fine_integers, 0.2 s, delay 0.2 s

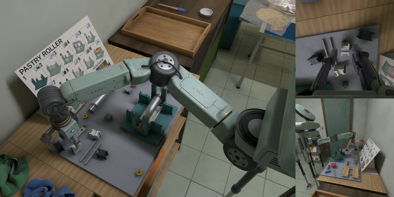R 786 193 81, 0 0 -100, 99 -16 0, 38. Camera 345 428 845, 29 -56 -77, -88 -47 0
78637,19298,8062,-23950,-20320,67,3796

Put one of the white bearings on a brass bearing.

78693,19230,5554,-24053,-20227,-73,3796
